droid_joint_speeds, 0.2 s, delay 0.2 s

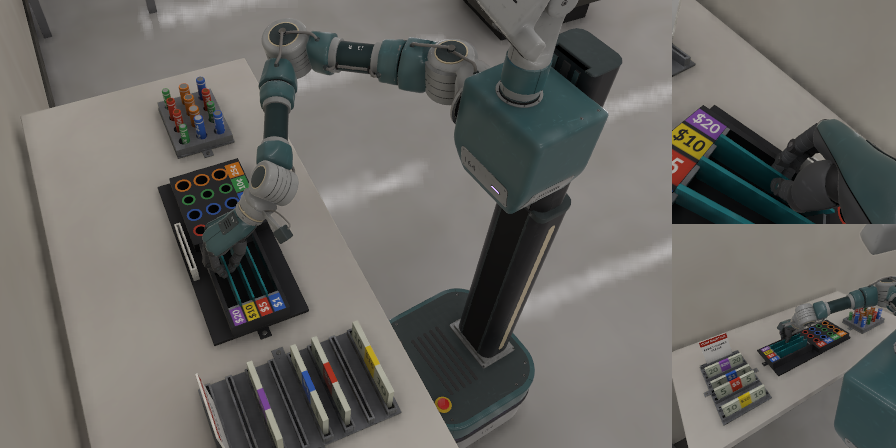R joints 81 54 -97 112 -142 66 -100, 574 -166 59, 8 1 -100, 99 -13 8, 0, tips 15 40 124, 23 55 126, 7 55 125, -10 43 56, -22 42 51. Torso joints 695. Base. Camera 784 588 1179, -32 -52 -79, -86 51 1

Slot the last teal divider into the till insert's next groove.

[-0.01, -0.01, 0.00, -0.01, -0.01, -0.01, 0.01, 0.99, -0.009, -0.054, 0.019, 0.005, 0.023, 0.006, 0.007, 0.024, 0.007, 0.000, 0.000, 0.000, 0.000, 0.000, 0.000, 0.000, 0.000, 0.000, 0.00]
